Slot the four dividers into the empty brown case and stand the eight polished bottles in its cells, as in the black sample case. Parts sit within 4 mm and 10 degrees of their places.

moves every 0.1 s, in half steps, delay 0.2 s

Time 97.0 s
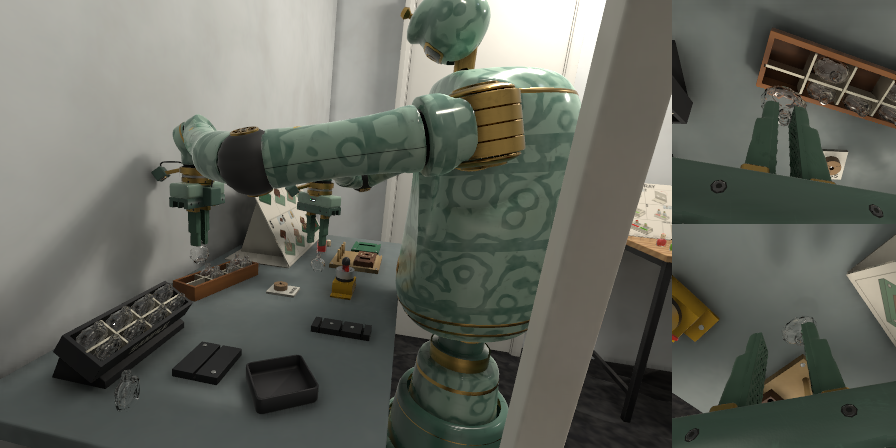C512 R494565488500600499419500559030e527525551 L430557441501600499531500595011e473507383

hold
R500502504 L498504500
hold
R502500500
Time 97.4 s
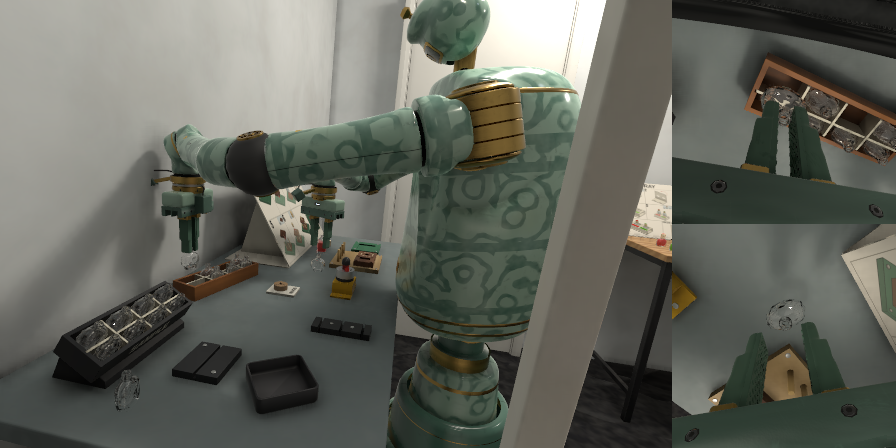C512 R495568492500600500418500557030e531526553 L426561442501600500526500597011e473509387

hold
R502502500 L502500500
R500512498500500498500 L502506500500504502500
R498524498 L504512500500506502500
R498530498 L502524498500506502500
R500528500500500500494 L502532498
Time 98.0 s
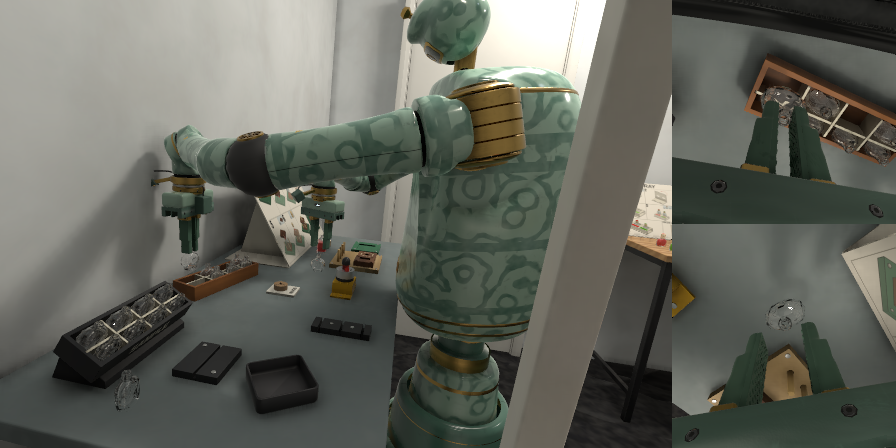C512 R495569492500600500418500557030e531527553 L426562443500600500527500596011e473509387

R502520500 L502534498
R502512498 L502532500
R500506498 L502530500
L500524500
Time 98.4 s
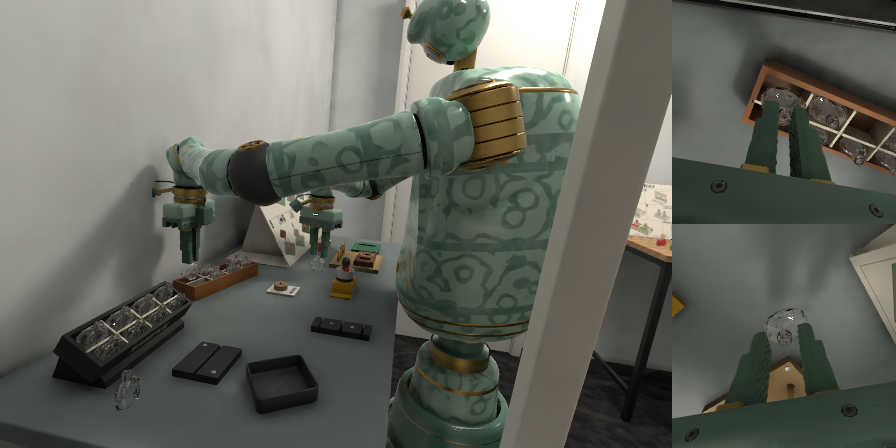C512 R495575492501600500418501557024e533530552 L427568442499600500529500596011e474512387

L500514500
L502508500
hold
hold
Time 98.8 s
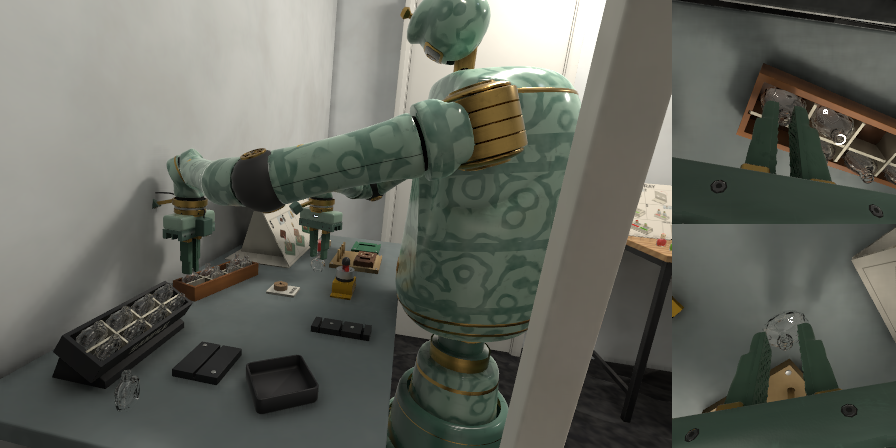C512 R495576492501600500418501557024e533531552 L427573442499600500529500596011e475515388

hold
hold
R502500500500500500476 L500500498500500500510
L500500498500500500508
hold
